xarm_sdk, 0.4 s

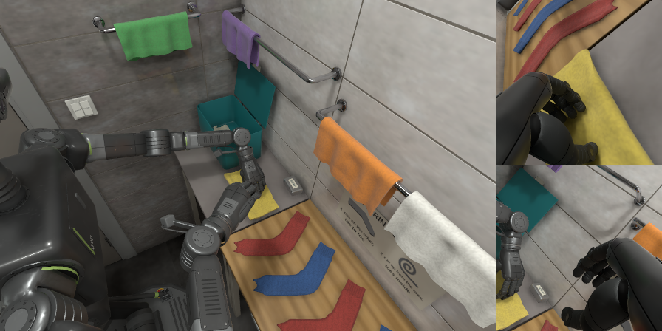R 426 -71 1145, 45 36 -82, 65 50 57, 41, tips 14 19 125, 21 75 126, 4 75 126, -12 76 121, -28 78 109. L 565 157 860, 0 0 -100, 0 100 0, 41, tips 15 -18 125, 21 -74 125, 4 -74 125, -13 -75 122, -28 -76 109. Base. Camera 250 -476 1755, 30 61 -73, 90 -44 0
right.set_servo_cartesian([425.6, -70.8, 1144.5, 145.0, -0.1, 128.1])
right.set_gripper_position(365)
right.move_thumb(14.4, 19.2, 124.7)
right.move_index(20.9, 75.3, 125.6)
right.move_middle(3.7, 75.4, 125.7)
right.move_ring(-12.5, 75.8, 121.3)
right.move_little(-27.8, 77.5, 109.3)
left.set_servo_cartesian([565.3, 156.6, 860.1, -179.9, -0.2, -180.0])
left.set_gripper_position(364)
left.move_thumb(15.1, -18.2, 124.7)
left.move_index(21.1, -74.5, 124.9)
left.move_middle(4.1, -74.2, 125.5)
left.move_ring(-12.7, -75.0, 121.9)
left.move_little(-27.7, -76.2, 109.5)
base.move(0.0, 0.0, 0.0)

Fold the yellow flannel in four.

right.set_servo_cartesian([425.6, -70.5, 1144.6, 145.0, -0.1, 128.1])
right.set_gripper_position(366)
right.move_thumb(14.6, 19.2, 124.7)
right.move_index(20.9, 75.4, 125.6)
right.move_middle(3.8, 74.8, 125.7)
right.move_ring(-12.5, 75.4, 121.3)
right.move_little(-27.7, 77.5, 109.3)
left.set_servo_cartesian([564.7, 157.8, 857.9, -180.0, -0.3, -179.9])
left.set_gripper_position(73)
left.move_thumb(17.1, -42.0, 118.9)
left.move_index(21.1, -61.5, 122.9)
left.move_middle(4.1, -65.1, 123.2)
left.move_ring(-12.7, -65.9, 121.9)
left.move_little(-27.8, -67.8, 109.5)
